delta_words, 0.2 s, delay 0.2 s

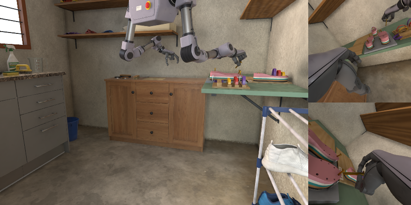R 617 47 1469, 57 79 23, 51 -56 65, 0, tips 15 35 108, 21 54 109, 5 44 68, -11 41 61, -27 39 55. L 159 45 1791, 25 96 -13, -96 23 -14, 74, tips 15 -2 125, 25 -91 126, 5 -91 125, -11 -40 66, -27 -38 59. Base. Camera 1049, 0 22 98, 100 0 0

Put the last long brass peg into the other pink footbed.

R left 19 down 1 away 43 tipnear 6 ccw 12 tipright 12 open 1t501503499i500497499m500501498r500501499l500500499 L right 0 tipaway 0 open 1t500501500i500500500m500500500r500500500l500500500 B500500500
